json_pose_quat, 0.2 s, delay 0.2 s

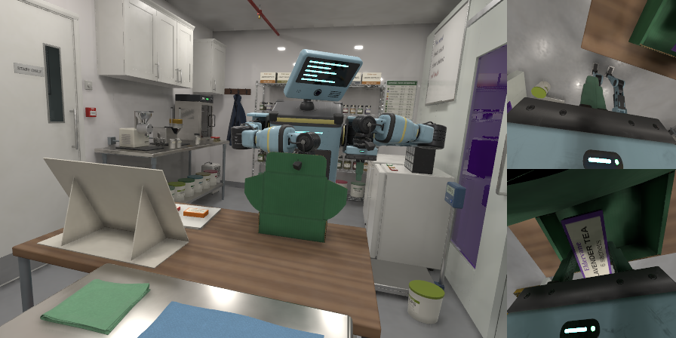R 512 38 989, 0 0 -100, -10 -100 0, 56. L 365 238 1058, -1 1 -100, 0 -100 -1, 0. Base. Camera 1628 86 1280, -96 -21 -17, -22 97 4
{"right": {"position": [0.512, 0.038, 0.989], "rotation": [0.000, -0.999, 0.048, -0.001], "gripper": 0.056}, "left": {"position": [0.365, 0.238, 1.058], "rotation": [0.003, -1.000, -0.001, 0.004], "gripper": 0.000}, "base": [0.000, 0.000, 0.000]}

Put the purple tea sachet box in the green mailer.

{"right": {"position": [0.514, 0.054, 0.988], "rotation": [0.002, -1.000, 0.020, -0.004], "gripper": 0.050}}
